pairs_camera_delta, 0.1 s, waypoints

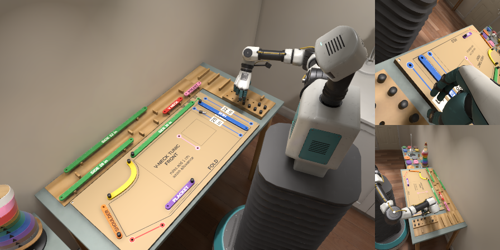R 296 -149 1697, -1 69 72, -35 67 -65, 21, tips 15 29 124, 23 65 126, 6 65 126, -10 40 66, -21 39 59. Base. Camera 1248, 0 -66 -75

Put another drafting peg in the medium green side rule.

position x=-1 y=+0 z=+1 grip=+1 thumb thumb_x=+0 thumb_y=+0 thumb_z=+0 index index_x=+0 index_y=+0 index_z=+0 middle middle_x=+0 middle_y=+0 middle_z=+0 little little_x=+0 little_y=+0 little_z=+0 | base forward=-8 left=-19 turn_left=+0.6
